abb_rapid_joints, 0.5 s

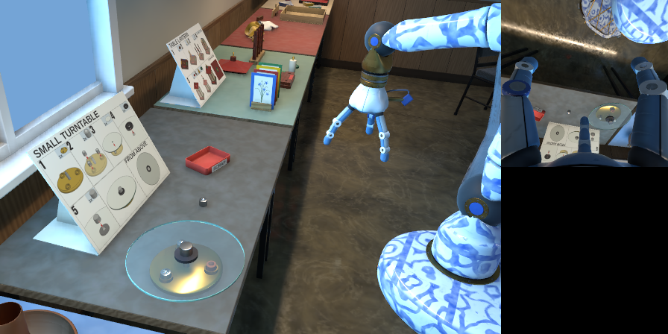R joints 17 -9 4 117 1 72 -103, 357 -65 289, 0 0 -100, 0 100 0, 142, tips 0 -82 147, 71 41 147, -71 41 147. Torso joints 508. Base. Camera 146 931 770, 39 -77 -51, -87 -49 6
MoveAbsJ [16.6,-8.5,3.9,116.7,0.6,71.7,-102.9], vmax, fine, tool0;
g_MoveTo 142.1;
Set_thumb [0.0,-81.8,146.7];
Set_index [70.7,40.8,146.7];
Set_middle [-70.7,40.8,146.8];
Set_torso [507.9];
Set_base [0.0,0.0,0.0];

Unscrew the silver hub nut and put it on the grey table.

MoveAbsJ [16.6,-8.4,4.0,116.6,0.6,71.7,-102.7], vmax, fine, tool0;
Set_base [68.3,36.7,0.0];
